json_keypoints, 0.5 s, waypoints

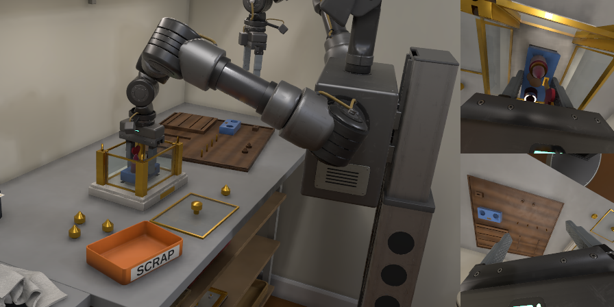R 366 -286 1083, 0 0 -100, -46 89 0, 110. L 565 83 866, 0 0 -100, 98 -20 0, 53. Base. Camera 47 1338 1423, 20 -91 -35, -97 -25 8
{"right": {"points": [366.1, -286.4, 1202.7, 396.0, -343.6, 1082.4, 336.1, -228.2, 1082.9]}, "left": {"points": [565.1, 83.4, 986.3, 601.3, 75.9, 866.4, 529.4, 90.3, 866.2]}, "base": [0.0, 0.0, 0.000]}

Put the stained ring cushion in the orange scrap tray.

{"right": {"points": [365.8, -286.5, 1202.8, 395.8, -343.6, 1082.5, 335.8, -228.3, 1083.0]}, "left": {"points": [561.6, 91.7, 1080.8, 595.0, 84.5, 961.0, 529.0, 98.1, 960.7]}}
